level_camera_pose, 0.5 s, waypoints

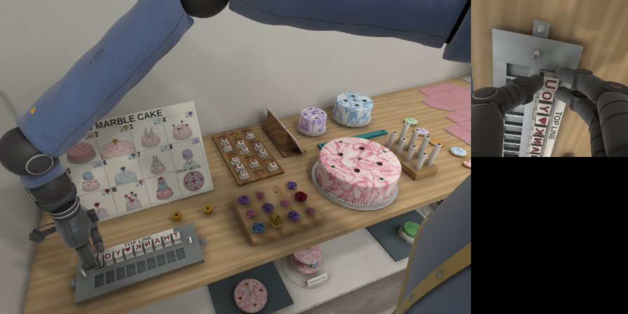R -387 659 416, -1 100 1, -46 -1 89, 16, tips 0 -19 177, 15 18 178, -15 19 178. Camera 1563, -2 64 77, 100 3 0
R403665354499600501454499589016t500500500i500500500m500500500

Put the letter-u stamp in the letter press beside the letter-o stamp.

R403667354499600501454498589001t500503499i500499500m500494498
